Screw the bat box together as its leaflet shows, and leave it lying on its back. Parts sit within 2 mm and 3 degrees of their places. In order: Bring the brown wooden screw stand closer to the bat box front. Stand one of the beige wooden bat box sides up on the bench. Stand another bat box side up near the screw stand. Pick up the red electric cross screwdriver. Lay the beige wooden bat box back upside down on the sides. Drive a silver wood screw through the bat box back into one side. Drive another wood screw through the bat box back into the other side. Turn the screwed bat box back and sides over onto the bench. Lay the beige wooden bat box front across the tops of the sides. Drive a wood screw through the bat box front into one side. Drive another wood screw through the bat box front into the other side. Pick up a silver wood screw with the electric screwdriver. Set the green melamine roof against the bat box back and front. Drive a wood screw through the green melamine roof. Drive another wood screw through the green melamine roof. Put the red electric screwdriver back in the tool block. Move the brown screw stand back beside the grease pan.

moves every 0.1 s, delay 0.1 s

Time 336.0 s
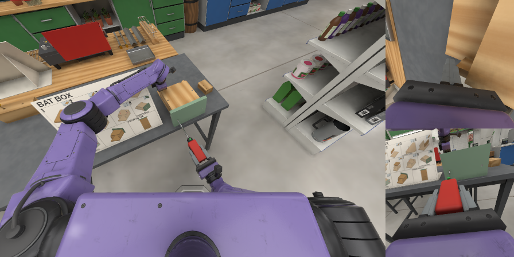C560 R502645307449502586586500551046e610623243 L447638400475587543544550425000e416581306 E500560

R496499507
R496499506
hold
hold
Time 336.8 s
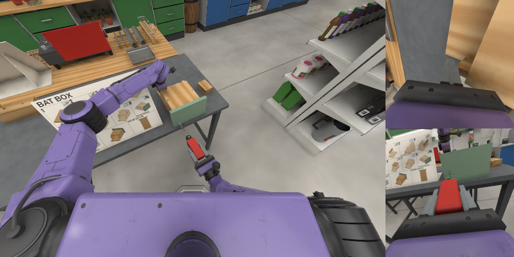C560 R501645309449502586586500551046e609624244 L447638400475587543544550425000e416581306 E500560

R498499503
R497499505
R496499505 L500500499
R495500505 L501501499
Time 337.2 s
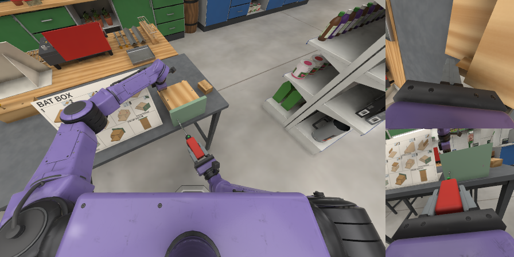C560 R500645310449502586586500552046e608625245 L447637400474587543544550425000e416581306 E500560

R493500503e494505498 L501502498
R492499503 L502503497500500500500
R492499503 L502503496
R493499504
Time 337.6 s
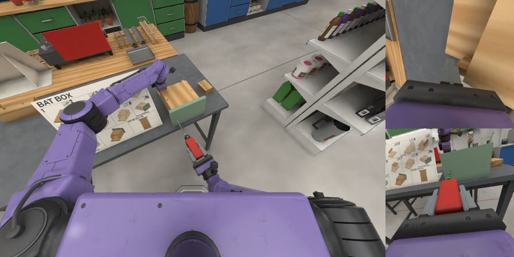C560 R499645310449502586586500551046e606626244 L446637400474586544544551426000e415581306 E500560

L503503495
R495501505
R496502506
R497499505
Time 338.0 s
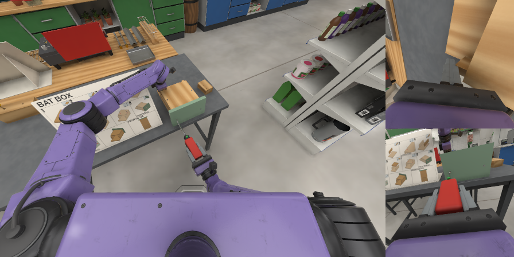C560 R498645310449501586586500551046e606626244 L446637400474586544544552426000e415581305 E500560

R497495505
R498494506
R499497508 L504504495
R500499508
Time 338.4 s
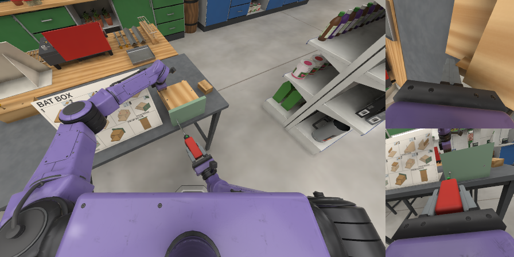C560 R498644310449503586586500551046e607626244 L446637400474586544544552426000e415581306 E500560

R500500508
R499500508
R499500508
hold
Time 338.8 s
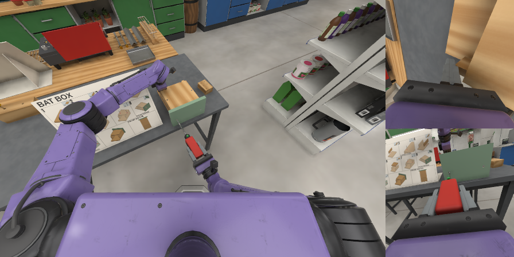C560 R499645311448502586586500552046e607625245 L446637400474586545544552426000e415581306 E500560

hold
hold
hold
hold
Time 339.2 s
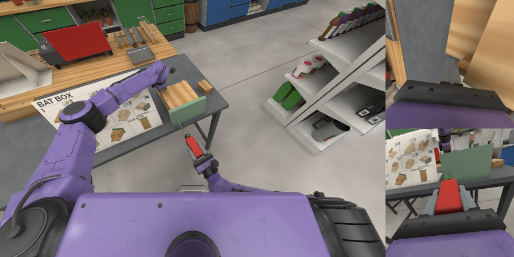C560 R499645311448502585585500552046e607625245 L446637400474586545544552426000e415581306 E500560

hold
hold
hold
hold
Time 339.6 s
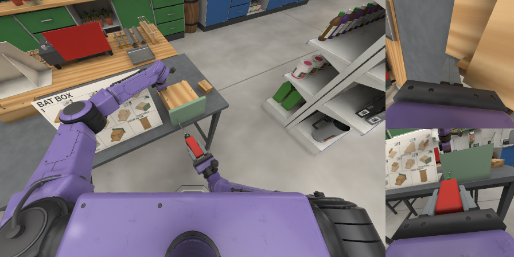C560 R499645311448502585585499552046e607625245 L446637400474586544544552426000e416581306 E500560

hold
hold
hold
R496500509 L505505493
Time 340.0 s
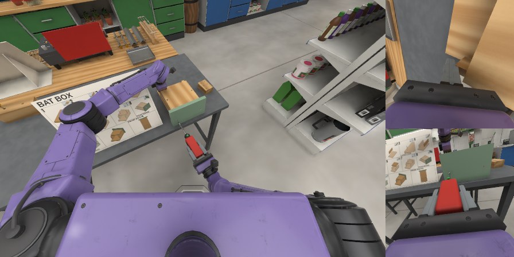C560 R499645312448502585585499552046e607625245 L446637400474586544544552426000e416581306 E500560

R494500513 L506505491
R494499514
R494499514
R494499514
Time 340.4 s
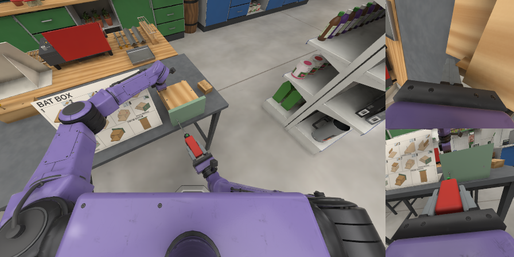C560 R499645312448501585585500552046e607626246 L446637400473585546544553427000e415581306 E500560

hold
R494499514
R494499514
R494499514 L507506491
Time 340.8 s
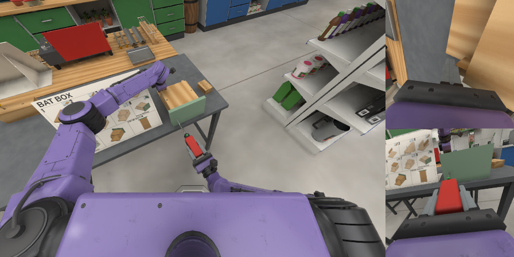C560 R498645312448501585585499552046e606626246 L446637400473585546543553427000e415581306 E500560

R494499514
hold
R494499514
hold
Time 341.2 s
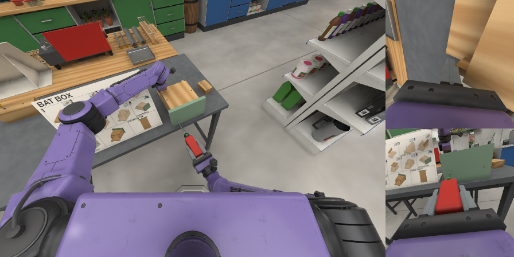C560 R498645313448501585585499552046e606626246 L446637400473585546543553427000e415581306 E500560

R494499514
hold
hold
R494499513
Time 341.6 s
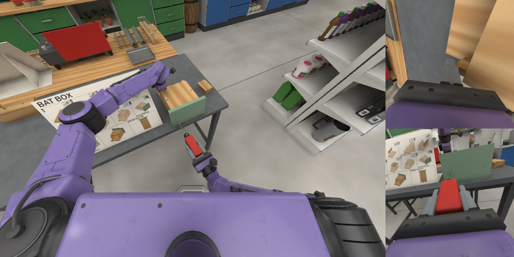C560 R498645313448501585585499552046e606626247 L446637400473585546543553427000e415581306 E500560

R494499513
R494499513
R494499513
R494499513
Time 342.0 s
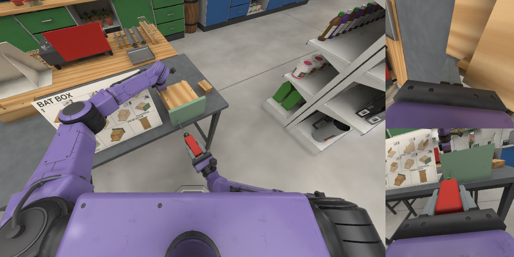C560 R498645313448501585585499552046e606626247 L446637400473585546543553427000e415581306 E500560

R494499513
R494500513
R494500513
hold
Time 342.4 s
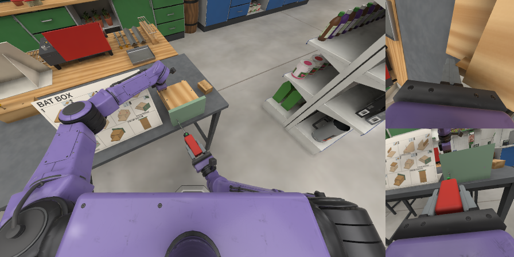C560 R498645314448501585585499552046e606626247 L446637400473585546543553427000e415581306 E500560

R494499513
R494499513
hold
R494499513
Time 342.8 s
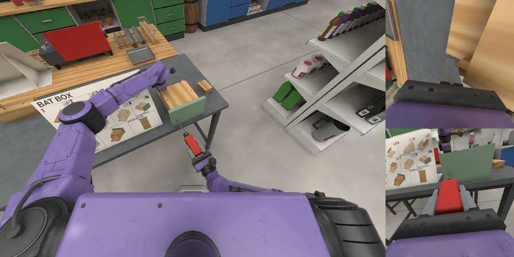C560 R497645314448501586586499552046e605626247 L446637400473585546543553427000e415581306 E500560

hold
hold
R494499513
hold
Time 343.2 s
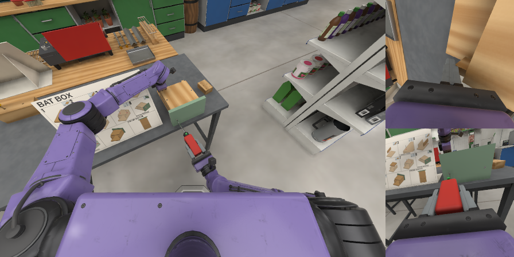C560 R497645314448501586586499552046e605627247 L446637400473585546543553427000e415581306 E500560

hold
R499500500500500500500 L499501501500500500500
hold
R499500500
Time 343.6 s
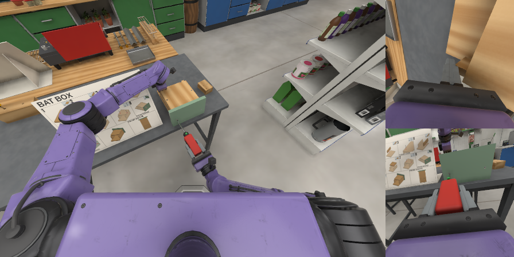C560 R498645314449501586586498551046e606626247 L446638400473584546543554428000e415581305 E500560

hold
hold
hold
R497500507499500501500 L506503492497500498500
